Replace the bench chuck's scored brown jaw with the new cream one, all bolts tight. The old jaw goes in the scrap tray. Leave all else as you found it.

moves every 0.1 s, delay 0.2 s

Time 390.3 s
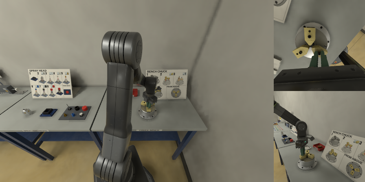C539 R522646380500600500554500416008e488521325

R500500499501559500500
R500500499500558499500
R500500499500558499500
R500500499500558500500
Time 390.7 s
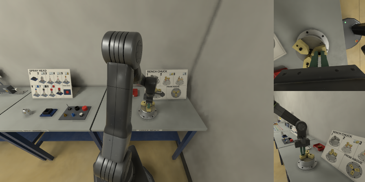C539 R522646380500600500470500405008e488521324

R500500499500559500500
R500500499500559500500
R500500499500558500500
R500500499500558500500
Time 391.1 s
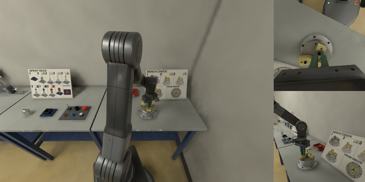C539 R522646380500600500408500462008e488521325

R500500499500558500500
R499500499500558500500
R499500499500559500500
R499500499500559500500
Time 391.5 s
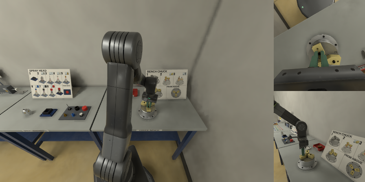C539 R522646380500600500411500546008e488522325

R499500499500558500500
R499500499500558500500
R499500499500559500500
R499500499500559500500
